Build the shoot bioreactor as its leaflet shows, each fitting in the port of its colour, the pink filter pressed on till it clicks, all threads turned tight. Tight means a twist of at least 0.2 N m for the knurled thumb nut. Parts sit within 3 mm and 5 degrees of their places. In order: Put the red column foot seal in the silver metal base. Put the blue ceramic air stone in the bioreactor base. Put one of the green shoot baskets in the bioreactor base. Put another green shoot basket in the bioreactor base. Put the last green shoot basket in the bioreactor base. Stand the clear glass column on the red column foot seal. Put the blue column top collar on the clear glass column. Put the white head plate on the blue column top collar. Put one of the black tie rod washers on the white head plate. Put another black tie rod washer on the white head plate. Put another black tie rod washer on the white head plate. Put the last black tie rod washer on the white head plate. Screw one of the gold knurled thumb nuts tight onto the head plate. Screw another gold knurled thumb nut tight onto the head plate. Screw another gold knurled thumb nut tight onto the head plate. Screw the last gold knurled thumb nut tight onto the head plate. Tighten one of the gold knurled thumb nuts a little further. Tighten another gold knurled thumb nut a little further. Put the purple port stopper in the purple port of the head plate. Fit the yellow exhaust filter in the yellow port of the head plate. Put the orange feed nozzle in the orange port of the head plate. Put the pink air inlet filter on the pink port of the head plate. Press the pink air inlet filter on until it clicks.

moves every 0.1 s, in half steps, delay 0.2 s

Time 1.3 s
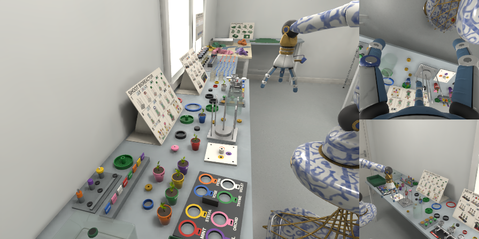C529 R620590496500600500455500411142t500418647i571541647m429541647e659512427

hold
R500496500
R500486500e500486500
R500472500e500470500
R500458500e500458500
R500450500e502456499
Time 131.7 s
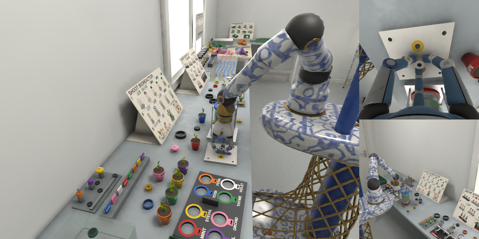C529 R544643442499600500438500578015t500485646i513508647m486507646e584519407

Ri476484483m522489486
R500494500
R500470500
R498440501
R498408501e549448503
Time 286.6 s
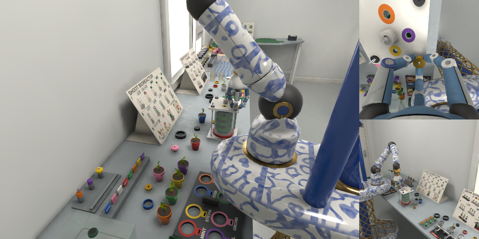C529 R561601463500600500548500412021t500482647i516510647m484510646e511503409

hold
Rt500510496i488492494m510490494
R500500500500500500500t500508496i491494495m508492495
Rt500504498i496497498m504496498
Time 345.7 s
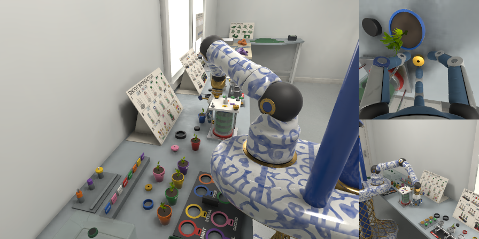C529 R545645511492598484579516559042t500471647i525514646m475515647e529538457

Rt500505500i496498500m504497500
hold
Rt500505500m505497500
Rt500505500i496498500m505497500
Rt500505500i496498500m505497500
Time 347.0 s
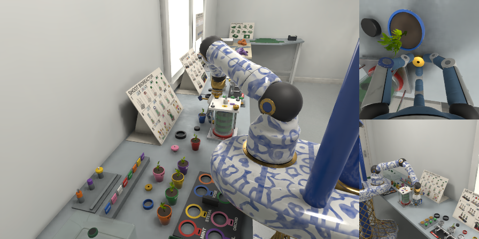C529 R546645511492598485579516559023t500480646i516509647m482510647e529538457

hold
Rm516491491
Ri486495493
hold
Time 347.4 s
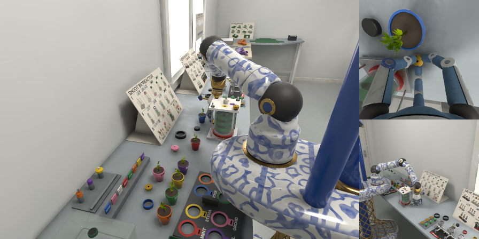C529 R546644511492598485579516559016t500485645i515506645m484507645e529538457

hold
Rt500505498i493497497m508496497
Rt500501500i499500500m501500500
Rt500499500i501501500m499501500
Rt500498500i501501500m499501500
Rt500497500i501501500m499501500
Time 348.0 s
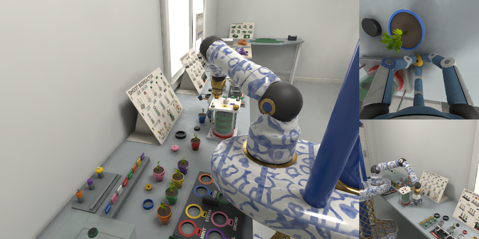C529 R546644511492598485579516559017t500485645i516506646m483507646e529538457

Rt500497500i502501500m498501500
Rt500492501i505504500m495504500
Rt500490501i505505500
Ri504505501m497504501
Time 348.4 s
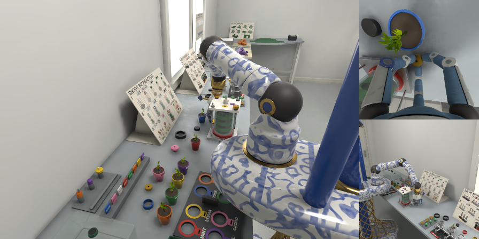C529 R546645511492598485579516559023t500481645i517507646m482509646e529538457

Rt500497501i503503501m498502501
hold
hold
hold
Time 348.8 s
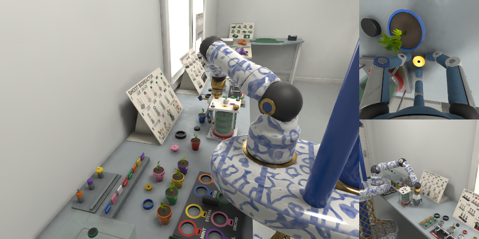C529 R546645511492598485579516559036t500473646i522512646m478513647e529538457

R499502498502500499500i500501500
R497502499504500498500
R497502499505500497500
R497502499505502497500
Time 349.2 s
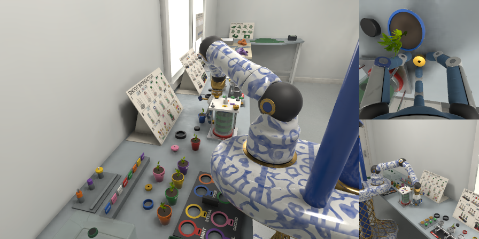C529 R545645511493599485580515559036t500473647i522513646m477513647e529538457

Ri501500501
hold
Ri502500501
Rt500505500i497498501m505498500
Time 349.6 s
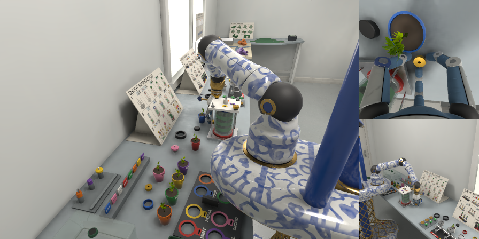C529 R545645511494599488580512559036t500473647i522513646m477513647e527536456

R500502500
Rt500505500i496497500m505497500
Rt500505500i495497500m505497500
Rt500505500m505497500
Rt500505500i500500501m503499500
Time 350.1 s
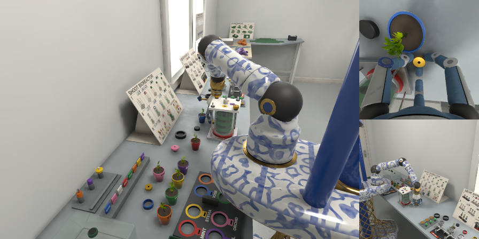C529 R545645511494599488580512559025t500479647i518510647m482510647e527537456

Rt500504497i494497497m507496496
Rt500509495i488493493m513493492
Rt500513493i483490490m517490489
Ri484491491m516491491
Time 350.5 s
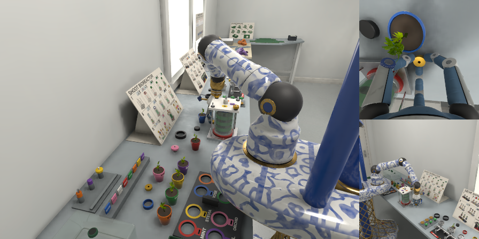C529 R545645511494599488580512559022t500481646i517509646m484509647e527537456

hold
hold
R500470500
R500438500
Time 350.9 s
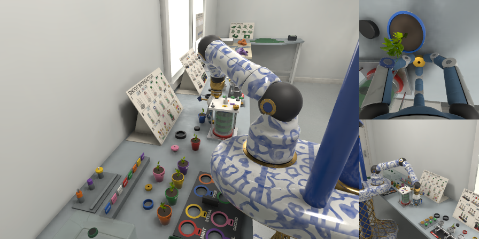C529 R545645511494599488580512559021t500481646i516509646m485509646e527537456

R500406500
R500388500
R503378501e501440468
R500376500
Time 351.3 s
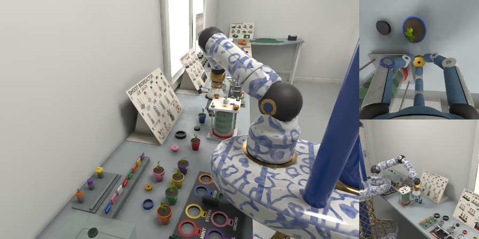C529 R545628511494599489580512558021t500481646i516509646m485509646e528526451

R500374500
R502376499500494500500
R508394493503472501500
R514416488506448503500
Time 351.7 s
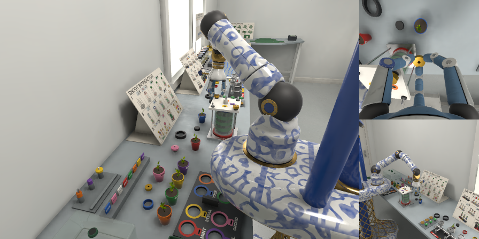C529 R545603511494599489579512560021t500481646i516509646m485509646e529514444

R516444484507432505500
R518466483507424505500
R520482482509422504500e519468476
R520488482509422504500
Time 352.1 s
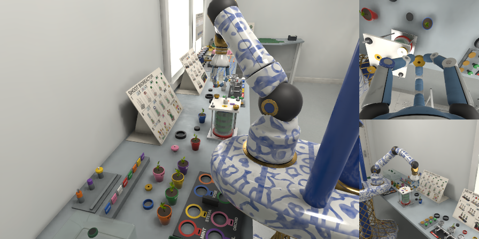C529 R548590508495600491546510588021t500481646i516509646m485509646e534504438

R519492481509422504500
R519492481508420502500
R519492481509420500500
R519492481509422500500
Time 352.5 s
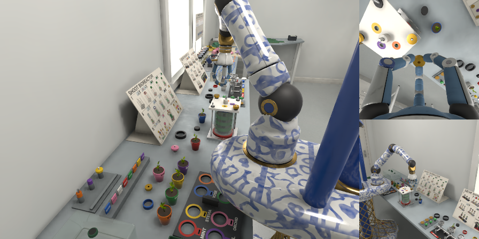C529 R552588504496600495490504599021t500481646i516509646m485509646e539497433

R520494482509422500500
R520494482506420499500
R519496481506420499500
R519496481508422498500
